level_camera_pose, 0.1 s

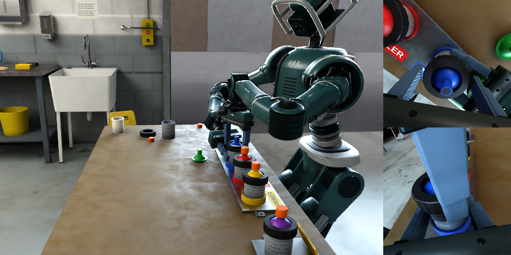R 156 444 1133, 32 34 -88, -94 0 -34, 56. L 156 400 1129, 0 100 0, -58 0 81, 79. Base. Camera 490, 0 29 96, 100 -1 0
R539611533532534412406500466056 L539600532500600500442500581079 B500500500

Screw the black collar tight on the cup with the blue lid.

R539611533532534412406500466047 L539600532500600500442500581039
